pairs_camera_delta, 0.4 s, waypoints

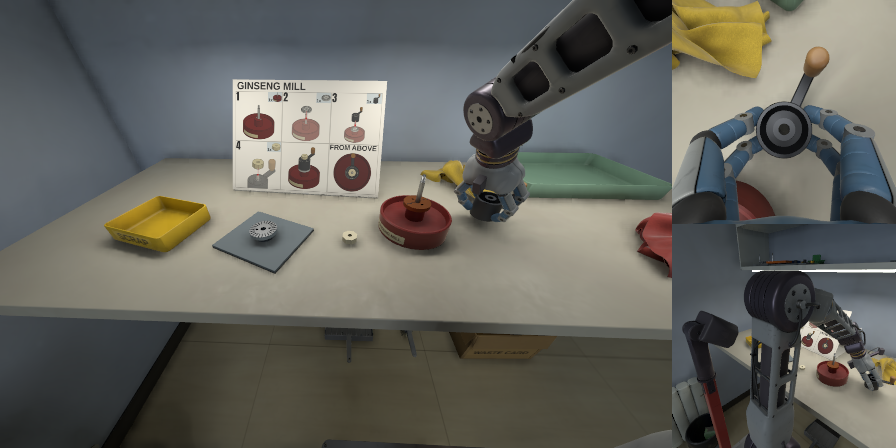R 339 -43 503, 42 50 76, 61 47 -64, 40, tips 19 -28 146, 18 28 146, -18 28 146, -18 -28 146. Camera 317, 0 -80 -60

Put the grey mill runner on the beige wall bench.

position x=-1 y=+19 z=+12 rotation rx=+0.4 ry=+0.9 rz=+0.4 grip=-14 thumb thumb_x=+0 thumb_y=+5 thumb_z=-1 index index_x=+0 index_y=-9 index_z=-2 middle middle_x=+0 middle_y=-9 middle_z=-2 ring ring_x=+0 ring_y=+9 ring_z=-2
